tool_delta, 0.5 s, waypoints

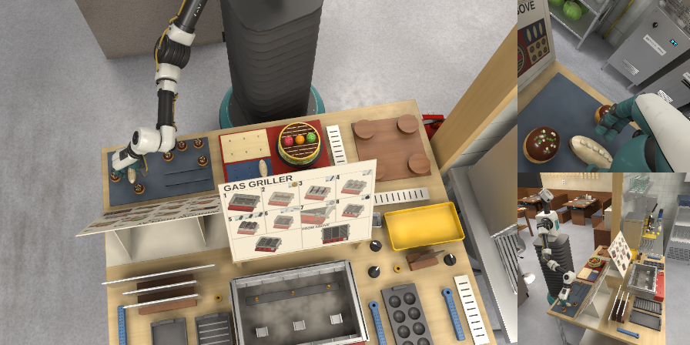R -485 1504 605, 0 100 0, -99 0 -16, 33, tips 15 23 124, 24 71 126, 7 71 125, -10 40 66, -22 39 60. Base. Camera 1538, -2 93 37, 100 2 0

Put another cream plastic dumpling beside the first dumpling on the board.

R501500514500500500501t500501500i500501500m500499500l500500500 B500500500
